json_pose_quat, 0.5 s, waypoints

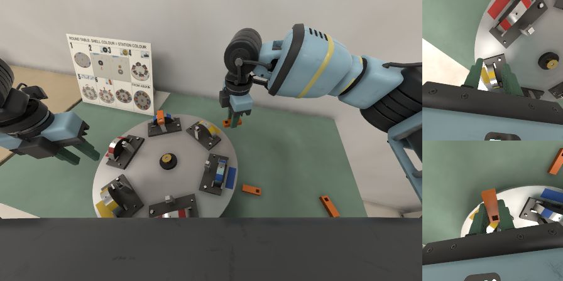R 507 -71 974, 0 -1 -100, -97 -23 0, 21. L 352 312 1008, 1 0 -100, 26 -97 0, 36. Base. Head 0 54. Camera 182 0 1314, 59 0 -81, 0 -100 0
{"right": {"position": [0.507, -0.071, 0.974], "rotation": [0.003, 0.783, -0.622, 0.005], "gripper": 0.021}, "left": {"position": [0.352, 0.312, 1.008], "rotation": [0.001, 0.991, 0.131, 0.005], "gripper": 0.036}, "base": [0.000, 0.000, 0.000], "head": [-0.002, 0.944]}

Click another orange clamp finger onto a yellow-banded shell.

{"right": {"position": [0.511, 0.025, 0.984], "rotation": [0.001, 0.917, -0.398, 0.002], "gripper": 0.000}, "left": {"position": [0.352, 0.313, 1.008], "rotation": [0.001, 0.991, 0.132, 0.011]}, "head": [0.003, 0.942]}
